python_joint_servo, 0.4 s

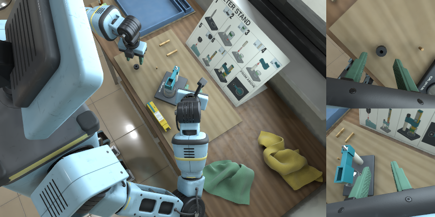R joints 49 41 -37 123 -133 71 18, 498 -144 156, 59 46 -66, 61 -79 0, 40. L joints 70 35 -64 111 -113 105 101, 415 157 78, 0 0 -100, 56 -83 0, 52. Torso joints 499. Base. Camera 148 -382 965, 23 28 -93, 79 -61 1
right.servo_j([0.857, 0.716, -0.650, 2.140, -2.318, 1.242, 0.306])
right.gripper.move(0.040)
left.servo_j([1.223, 0.611, -1.110, 1.935, -1.964, 1.829, 1.765])
left.gripper.move(0.052)
torso.move(0.499)
base.move(0.000, 0.000, 0.000)

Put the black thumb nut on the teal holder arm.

left.servo_j([1.225, 0.624, -1.207, 1.901, -1.992, 1.725, 1.758])
